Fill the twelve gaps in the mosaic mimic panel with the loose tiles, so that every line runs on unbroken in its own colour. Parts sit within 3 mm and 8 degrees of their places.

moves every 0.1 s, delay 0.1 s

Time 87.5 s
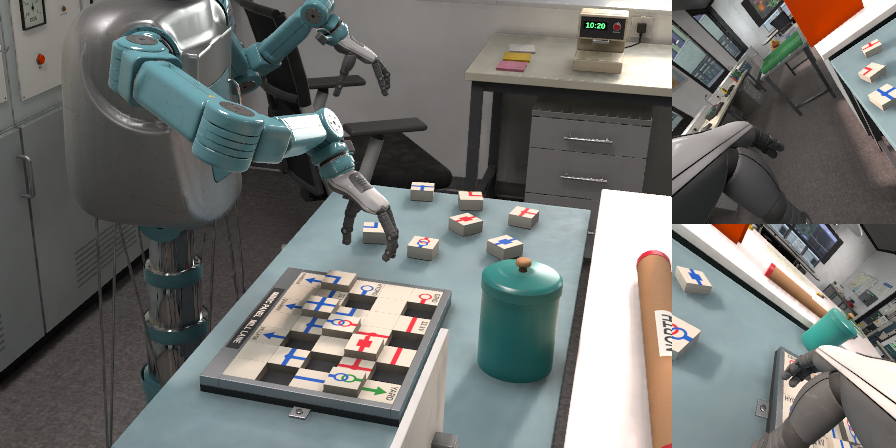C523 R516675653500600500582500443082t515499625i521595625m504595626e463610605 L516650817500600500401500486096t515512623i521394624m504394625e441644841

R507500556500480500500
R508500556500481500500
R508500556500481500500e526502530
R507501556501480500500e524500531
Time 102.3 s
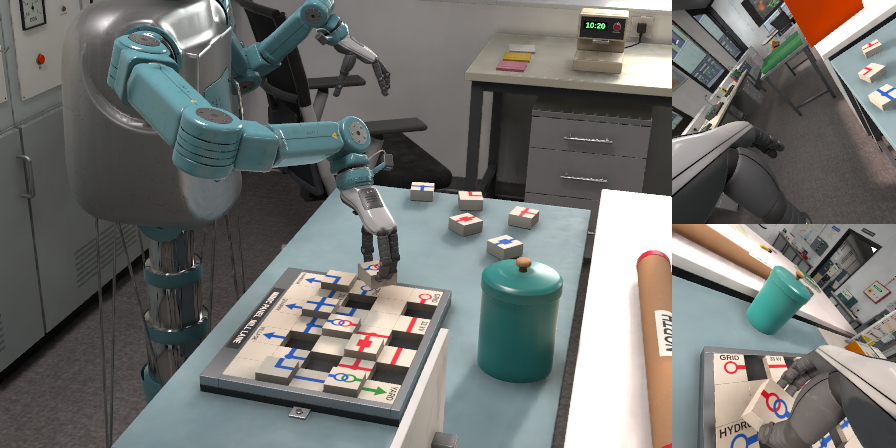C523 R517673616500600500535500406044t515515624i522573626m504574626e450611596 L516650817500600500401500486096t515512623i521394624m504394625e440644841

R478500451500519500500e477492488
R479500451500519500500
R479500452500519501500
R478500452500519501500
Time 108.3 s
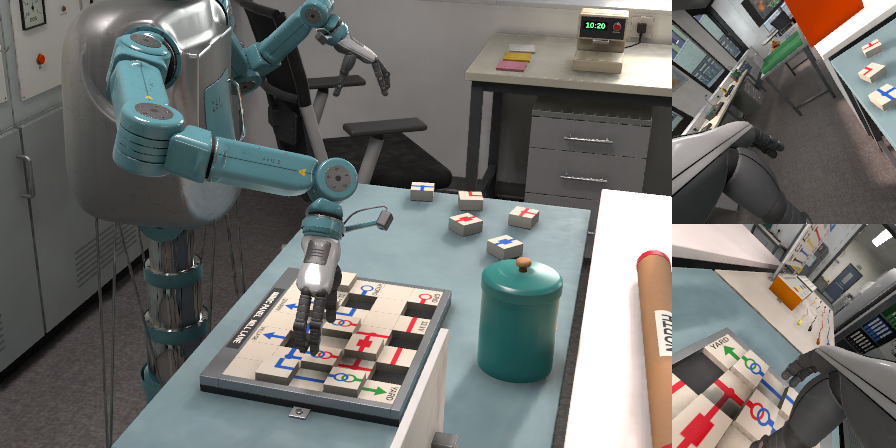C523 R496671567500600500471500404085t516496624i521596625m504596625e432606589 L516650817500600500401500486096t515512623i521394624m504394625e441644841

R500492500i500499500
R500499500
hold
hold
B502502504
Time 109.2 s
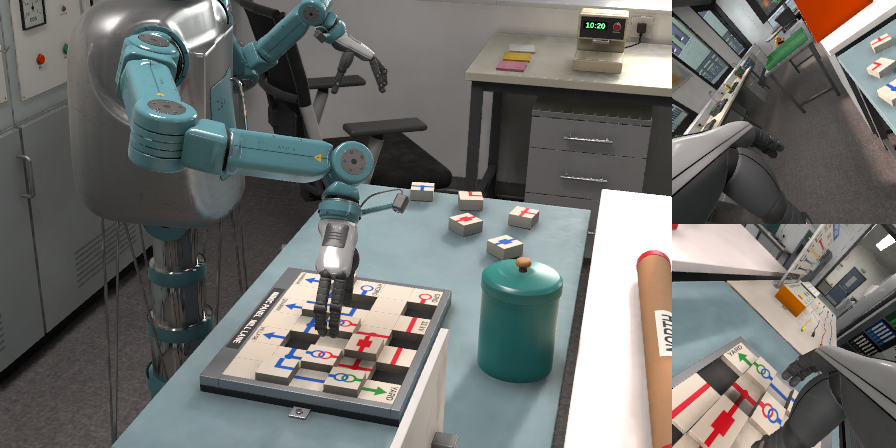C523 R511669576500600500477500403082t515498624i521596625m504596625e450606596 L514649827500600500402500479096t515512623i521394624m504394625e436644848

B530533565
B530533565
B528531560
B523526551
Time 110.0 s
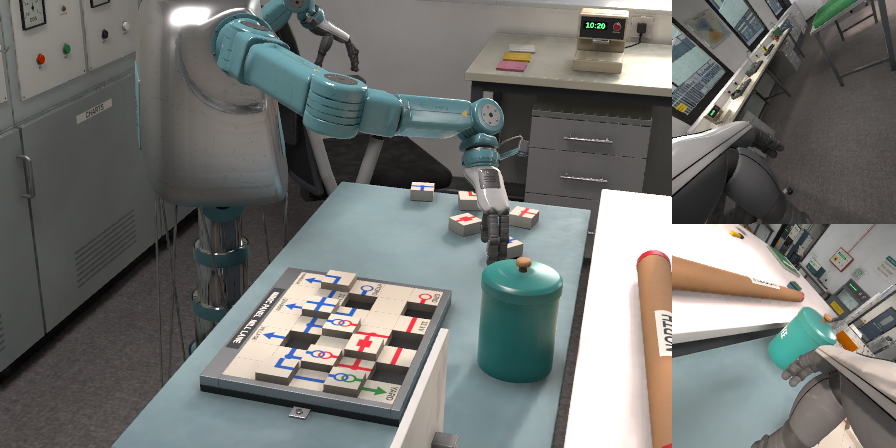C523 R569669632500600500506500400082t515498624i521596625m504596625e501606630 L500650873500600500412499452096t515512623i521394624m504394625e421645869

hold
hold
hold
hold
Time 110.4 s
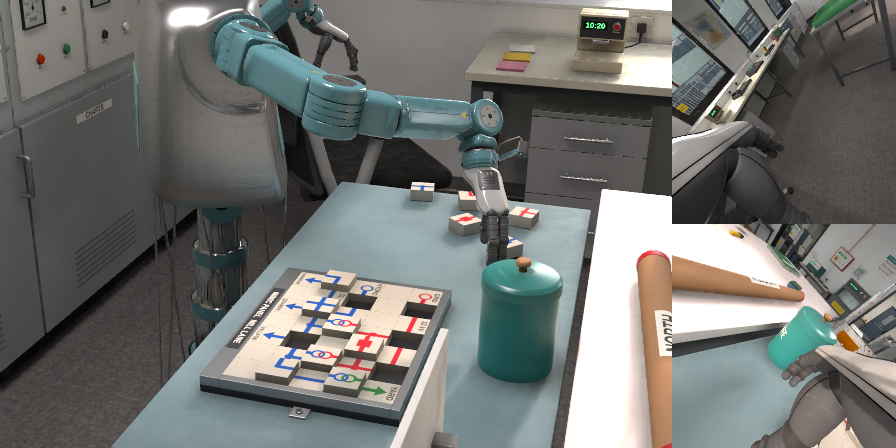C523 R568669631500600500506500400082t515498624i521596625m504596625e500606629 L500650872500600500412500452096t515512623i521394624m504394625e421644869

hold
hold
hold
R501497517 L498486500e498484511
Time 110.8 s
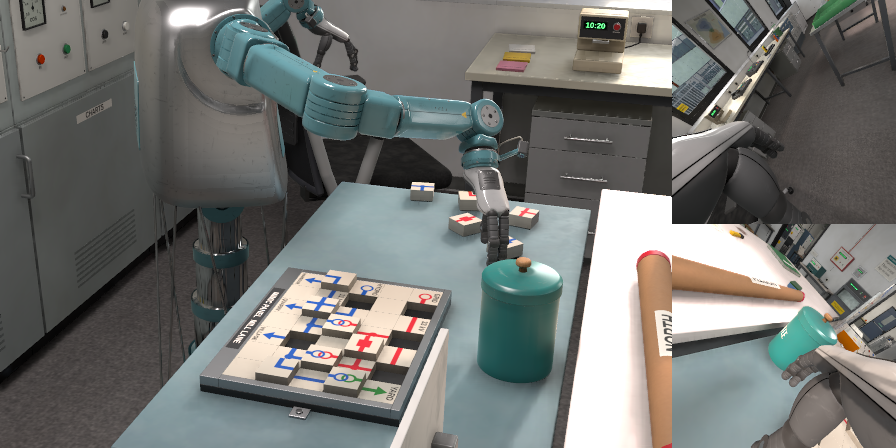C523 R568669631500600500506500400082t515498624i521596625m504596625e500606629 L500650872500600500412500452096t515512623i521394624m504394625e421644869

R502494536500501500500 L496471500e495467522
R504492549 L495464500e494458525
R504492554500502500500 L495468500e494461520
R504492556 L497479499e495475512
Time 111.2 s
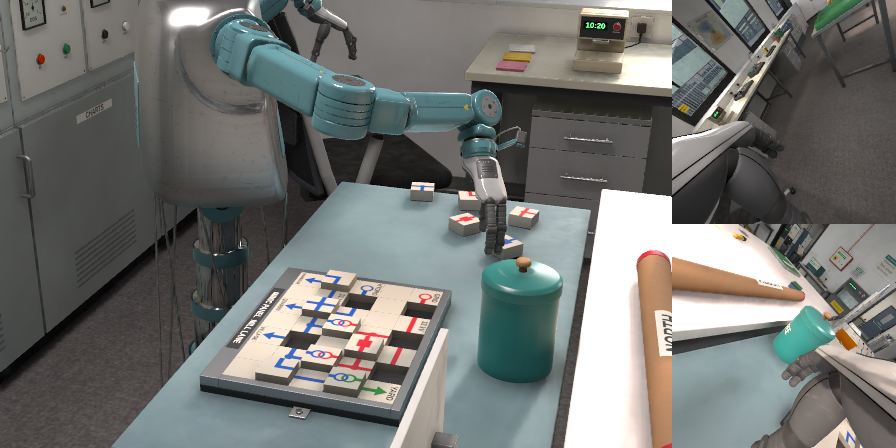C523 R569666646500600500505500400082t515498624i521596625m504596625e508607635 L498638872500600500412500452096t515512623i521394624m504394625e419629877

R504492557
R504491557500501501500e529500530
R504491557500502501500e530492534
R504491556500502500500e528487535 L500500501
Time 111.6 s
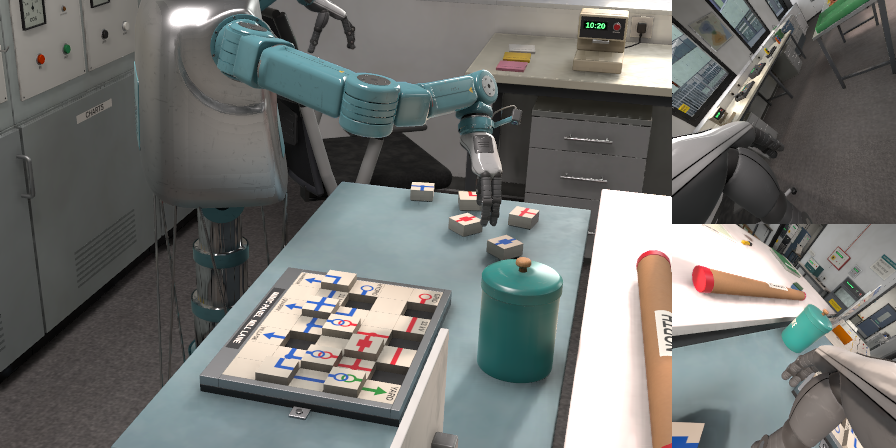C523 R570663670500600500503500400082t515498624i521596625m504596625e519607647 L498635872500600500412500452096t515512623i521394624m504394625e418627878

R504491556500502500500e526486538
R504492556e524485541
R504491557501501500500e523484546
R504491556501502500500e519486547
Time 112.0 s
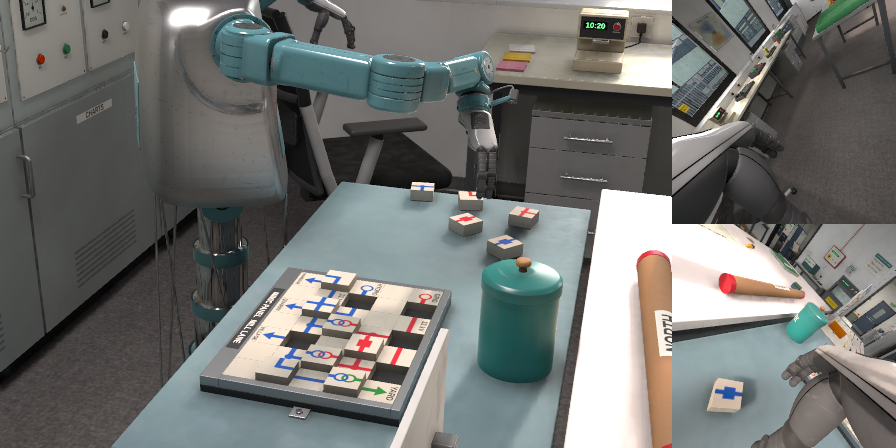C523 R572659693500600499500499400082t515498624i521596625m504596625e530601665 L498635872500600500412500452096t515512623i521394624m504394625e418627878

R504491556e516486551
R504492556500501500500e512483554
R504492557500501500500e508482558
R504491556500501500500e503482560
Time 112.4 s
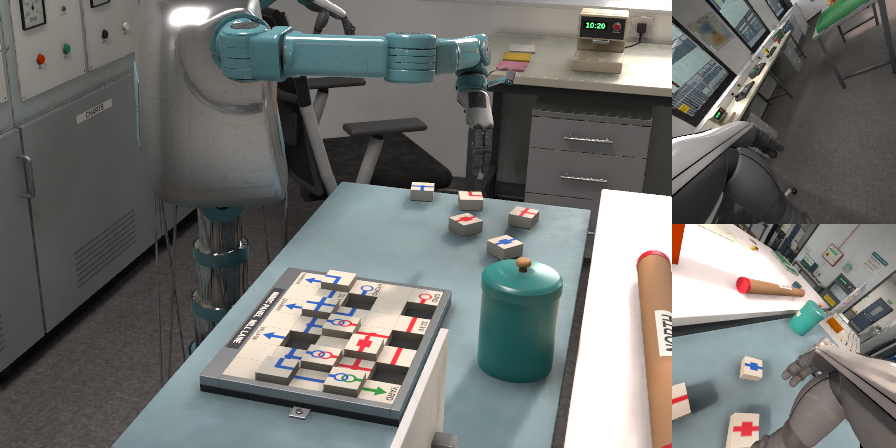C523 R573655717500600499498499400082t515498624i521596625m504596625e535594687 L498635872500600500412500452096t515512623i521394624m504394625e418627878

R504491555500502500500e497484562
R503492551e493492558
R503493543501501500500e491500549
R502496526e494504530
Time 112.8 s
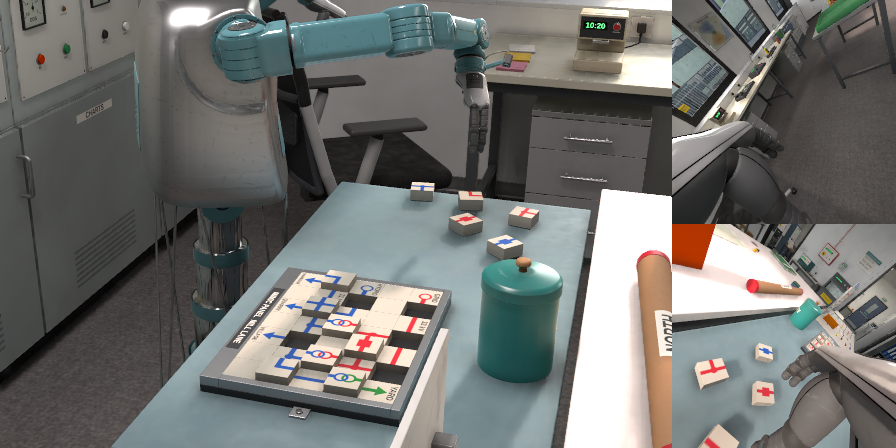C523 R574652739500600499496499400082t515498624i521596625m504596625e532590711 L498635872500600500412500452096t515512623i521394624m504394625e418627878

hold
hold
hold
hold
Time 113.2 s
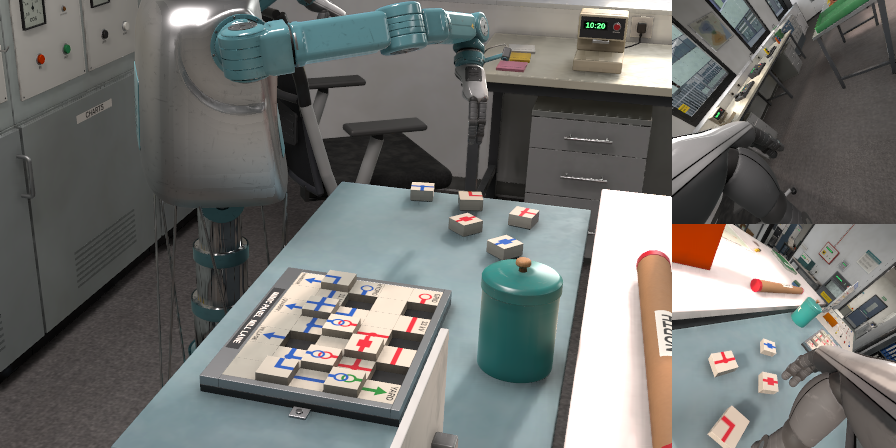C523 R575651743500600500495500400082t515498624i521596625m504596625e532591714 L498635872500600500412500452096t515512623i521394624m504394625e418627878

R500503500e502509497 L500503500
R500510500e504521495 L500510500e504515498
R501519500e505528496 L501518500e507527497
R501525500e505527497 L501524500e507533496
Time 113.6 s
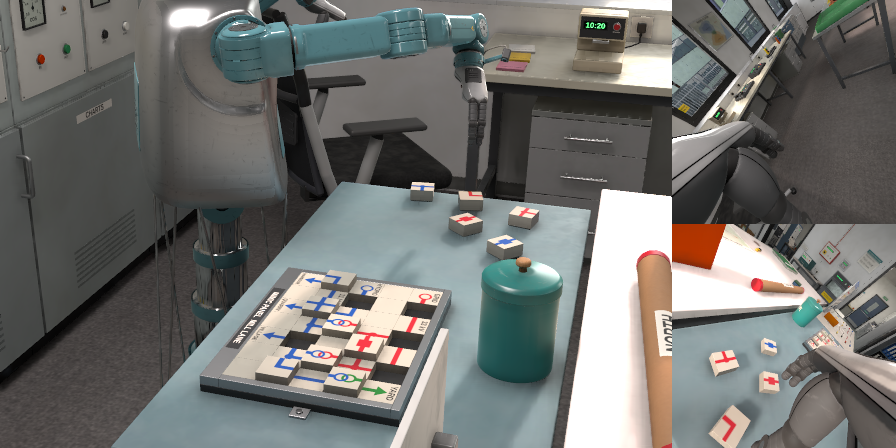C523 R575654744500600500496500400082t515498624i521596625m504596625e533598713 L497638872500600500412500452096t515512623i521394624m504394625e420633878

R500526500e505523497 L501526500e505533496
R500524500e505521497 L500525500e504531496
R500519500e505518497 L499519500e505527498
R500511500e505513496 L499511500e507520501
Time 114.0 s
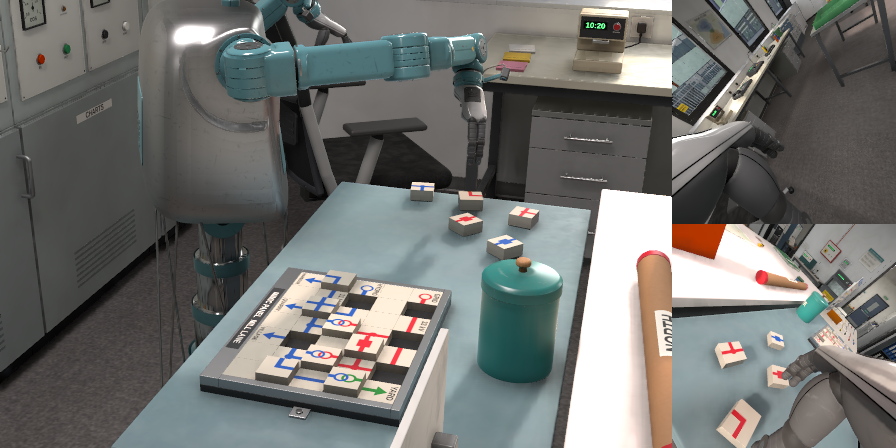C523 R575665744500600500496500400082t515498624i521596625m504596625e535607712 L498648872500600500412500452096t515512623i521394624m504394625e422646876

hold
R499499500
R499499500
hold
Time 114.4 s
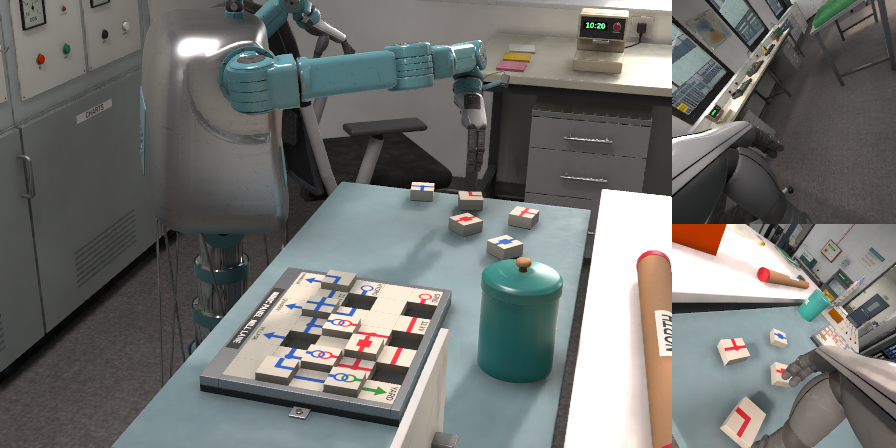C523 R575666744500600500496500400082t515498624i521596625m504596625e536609711 L498650872500600500412500452096t515512623i521394624m504394625e423648877

hold
R500513499e500500502
R500526498e500506502 L500500500
R500531498
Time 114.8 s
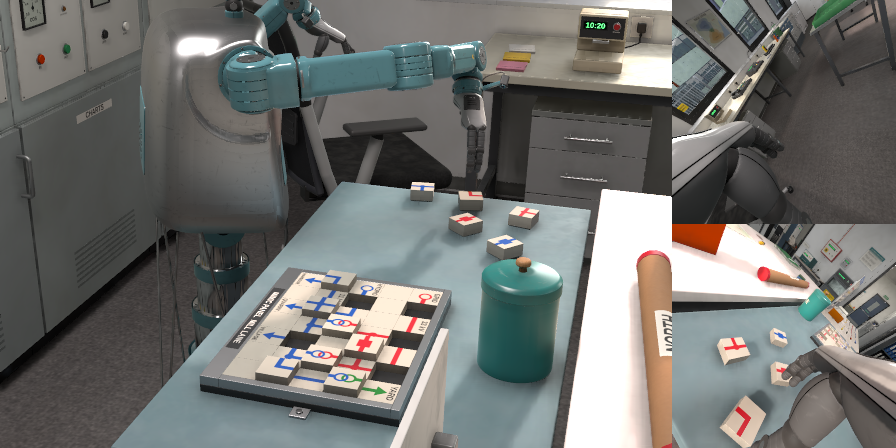C523 R575670743500600500496500400082t515498624i521596625m504596625e535609711 L498650872500600500412500452096t515512623i521394624m504394625e423648877

R500528499
R500517499
hold
hold
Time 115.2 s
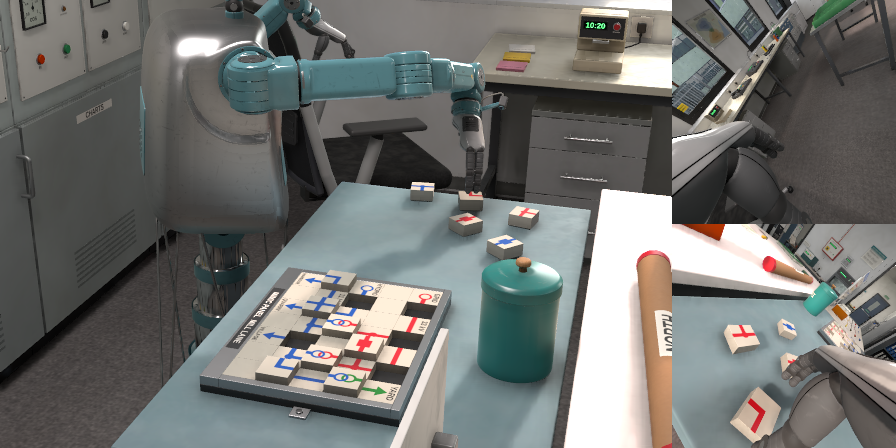C523 R575679743500600500495500400082t515498624i521596625m504596625e536614712 L498650872500600500412500452096t515512623i521394624m504394625e423648877

hold
R500510500t500504500i500495500m500497500
R500520500t500510500i500490500m500491500
R500522500t500514500i500486500m500488500
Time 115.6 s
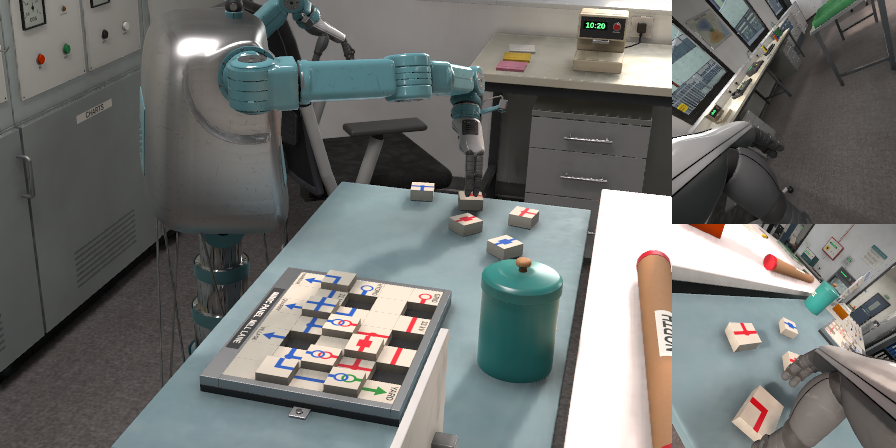C523 R575683743500600500495500400075t515502624i521591625m504593625e535616712 L498650872500600500412500452096t515512623i521394624m504394625e423648877

R500517500t500513500i500486500m500488500
R500509500t500512500i500487500m500488500
R500503500t500511500i500488500m500488500
Rt500505500i500497500m500488500
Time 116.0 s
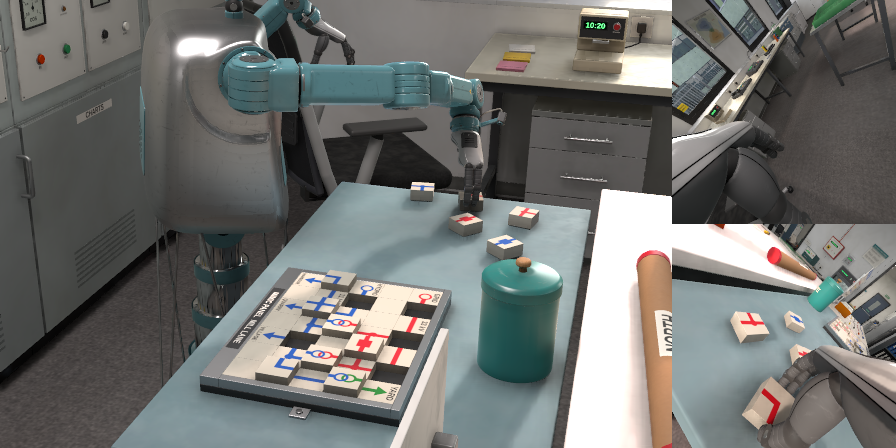C523 R575687743500600500496500400047t515515624i521576625m504578625e535619713 L498650872500600500412500452096t515512623i521394624m504394625e423648877

R500498500i500497500m500501500
R500489500t502518497i499490498m500499499
R500478499500499500500t503531492i499482495m500495497
R497469489500497500500t503533491i499479495m500491497e505477481
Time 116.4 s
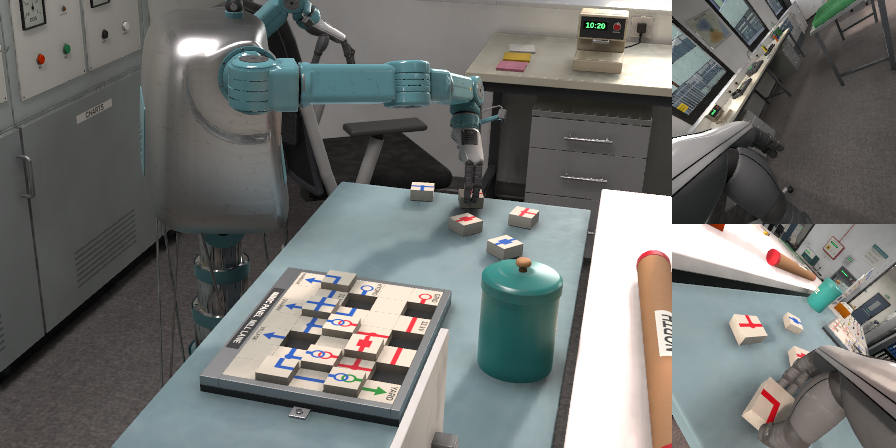C523 R575683743500600500496500400045t515517624i521576625m504577625e535616712 L498650872500600500412500452096t515512623i521394624m504394625e423648877

R493467477500495500500t503534491i500475494m500488497e506471466
R489477462500492500500e504465454
R485490451500490500500e500464449
R483497446500490501500t503534490e495472443
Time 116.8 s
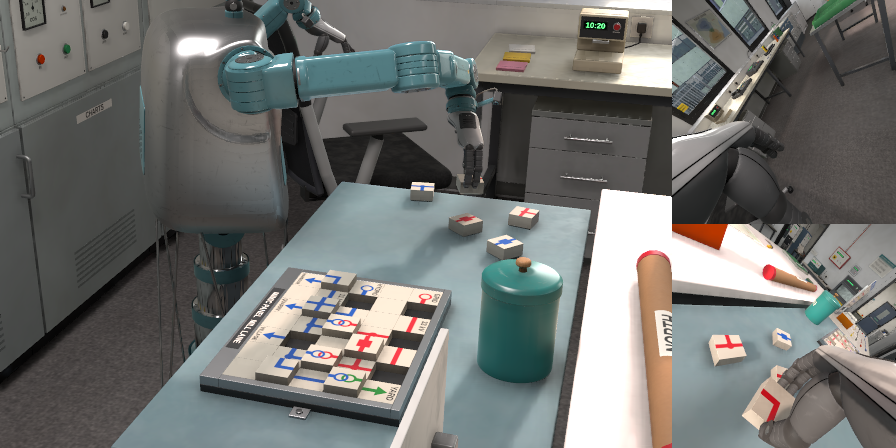C523 R571673728501600500507500400044t515516624i522575625m504576625e537602694 L498650872500600500412500452096t515512623i521394624m504394625e423648877

R483499445500489501500e490483444
R483500445499489501500
R483500445499489500500
R483500446500489500500
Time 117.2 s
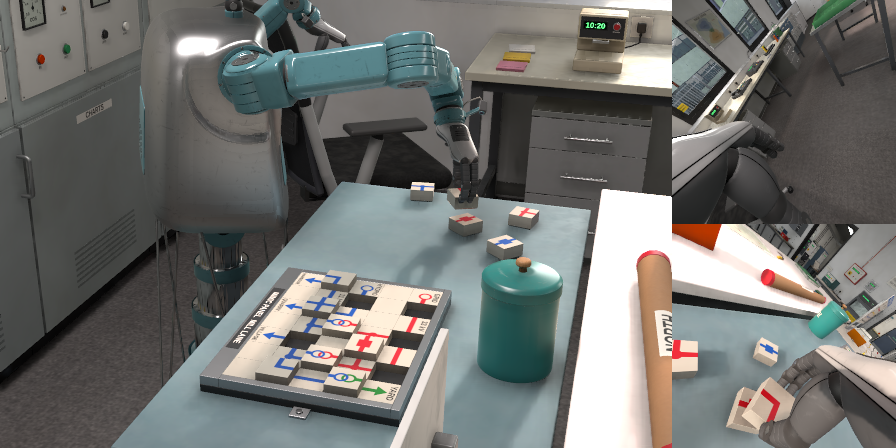C523 R564673705501600500522500403044t515517624i522575625m504576625e532597669 L498650872500600500412500452096t515512623i521394624m504394625e423648877

R484500446500489501500
R484500446499489501500
R484500446499489500500
R483500446500489500500e453521443
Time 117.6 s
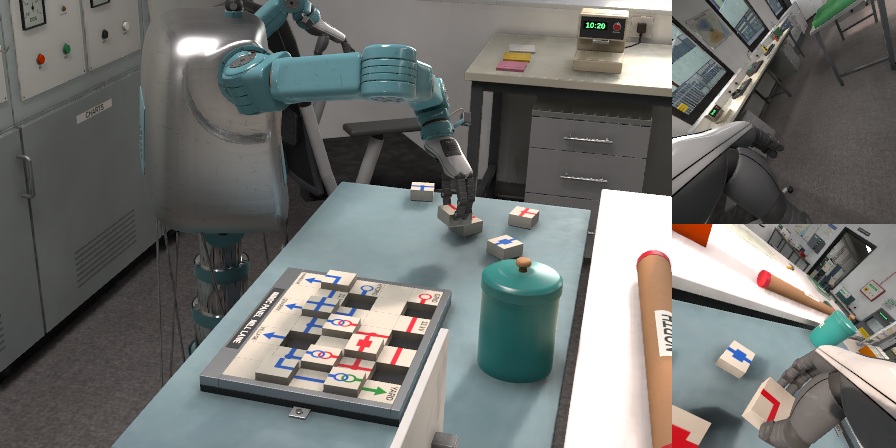C523 R557673682500600500538500408044t515517624i522575625m504576625e519599645 L498650872500600500412500452096t515512623i521394624m504394625e423648877

R483500446500489500500e444529444
R483501446500489500500e438532451
R483500446499489500500
R484499445499489500500
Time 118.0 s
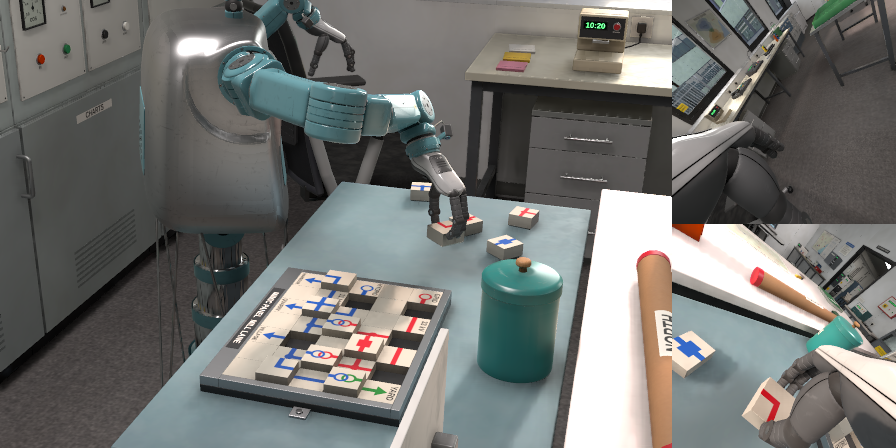C523 R551673660500600500553500415044t515517624i522575625m504576625e493611624 L498650872500600500412500452096t515512623i521394624m504394625e423648877

R484500445500489500500
R483501445500489500500e429530489
R483500445499489500500e435524497
R483500445499489500500e442520503
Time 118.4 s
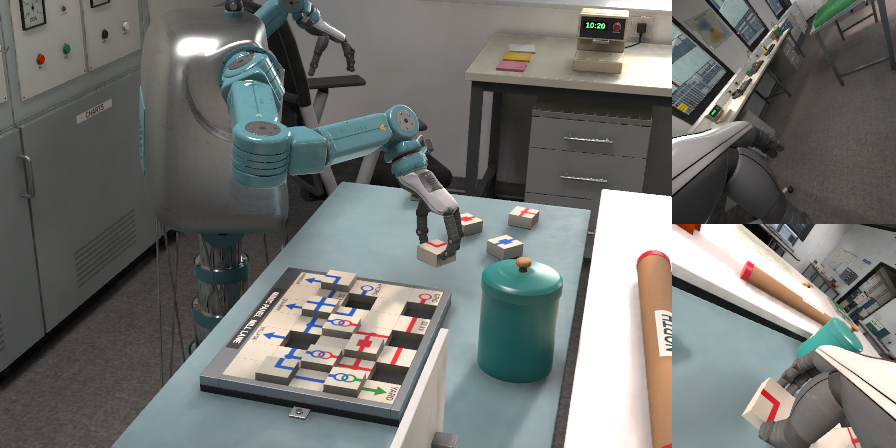C523 R544673637500600500566500425044t515517624i522575625m504576625e464624618 L498650872500600500412500452096t515512623i521394624m504394625e423648877

R483500445499489500500e448515506
R483500445499488500500e457510508
R483500446500488500500e466506508
R483500446500489500500e475504507
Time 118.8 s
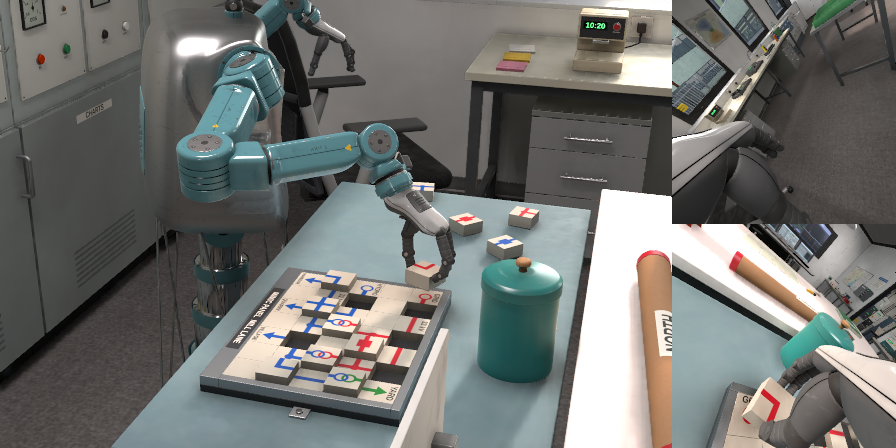C523 R537673614500600500577500437044t515517624i522575625m504576625e445629621 L498650872500600500412500452096t515512623i521394624m504394625e423648877

R484500446499489500500e481503506
R484500446499488500500e488501504
R484500446499488500500e495497501
R483500446499489500500e502499499
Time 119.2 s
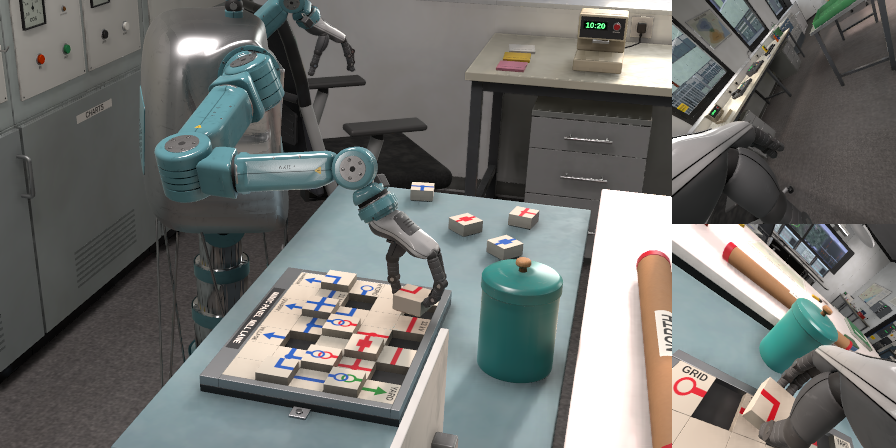C523 R531673591500600500587500450044t515517624i522575625m504576625e440629622 L498650872500600500412500452096t515512623i521394624m504394625e423648877

R484500446499489500500e509500497
R484501446500489500500e517500495
R484501447499489500500e525500493
R487504455499490500500
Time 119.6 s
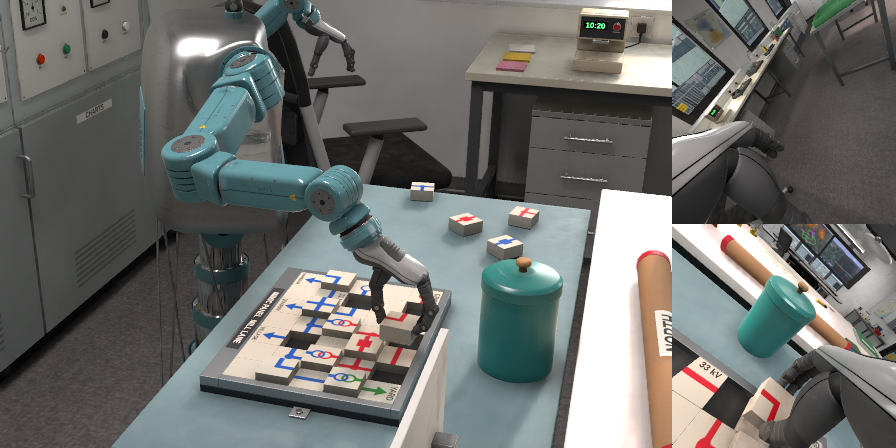C523 R524673569501600501593500464044t515517624i522575625m504576625e446629621 L498650872500600500412500452096t515512623i521394624m504394625e423648877

R490507466499493501500
R494506481499496501500
hold
hold
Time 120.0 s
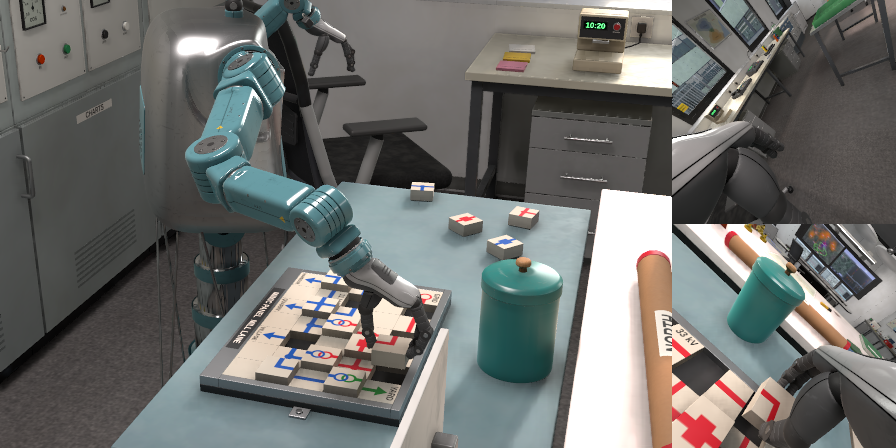C523 R522675559500600500596500471044t515517624i522575625m504576625e454629619 L498650872500600500412500452096t515512623i521394624m504394625e423648876

R499500500
hold
hold
R499507499500501499500
R498513499501501499500
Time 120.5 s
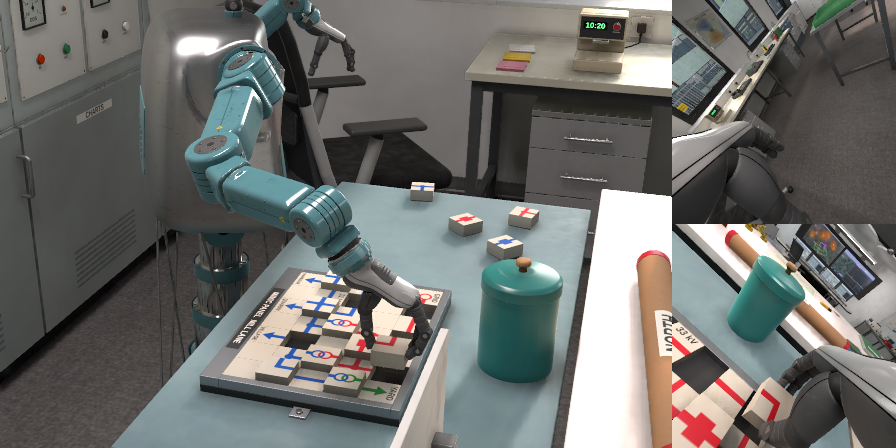C523 R522675559500600500596500471044t515517624i522575625m504576625e454629619 L498650872500600500412500452096t515512623i521394624m504394625e423648876

R498515499
R499513500
R500511500
R500510500
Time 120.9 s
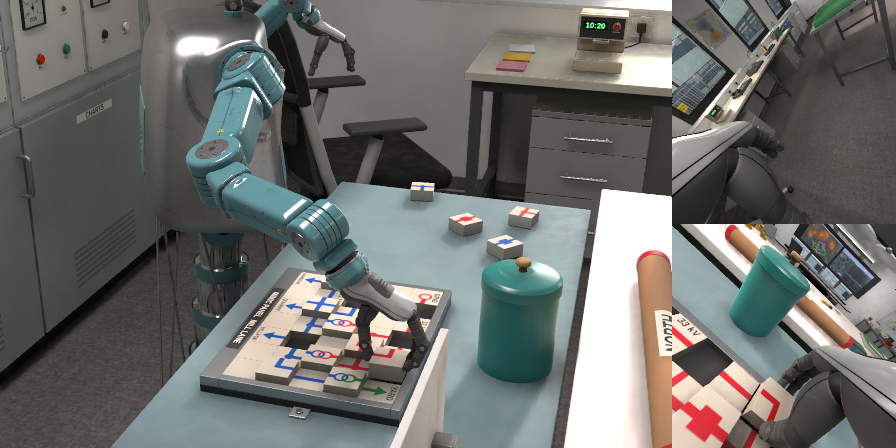C523 R521681559501600501595499470044t515517624i522575625m504576625e454631620 L498650872500600500412500452096t515512623i521394624m504394625e423648876

R500511500
R500513499
hold
R500506500
